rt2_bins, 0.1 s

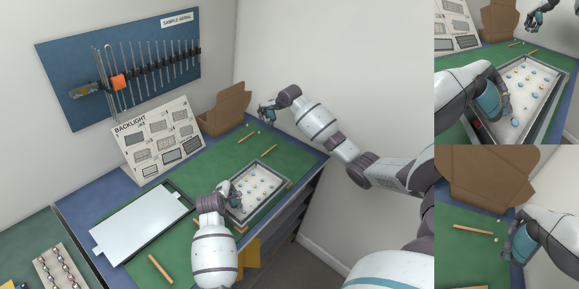R 772 -555 950, 0 0 -100, 94 -34 0, 7, tips 24 39 133, 27 78 135, 9 54 92. L 580 -124 865, -31 -51 -81, -86 52 0, 0, tips 25 -43 132, 28 -70 134, 8 -54 89. Base. Camera 162 448 1783, 52 -54 -65, -71 -70 1

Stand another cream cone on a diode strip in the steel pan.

0 128 128 128 128 128 128 241 128 128 128 128 128 128 128 128 128 128 128 134 128 128 128 255 128 128 128 128 128 128 128 128 127 128 128 128
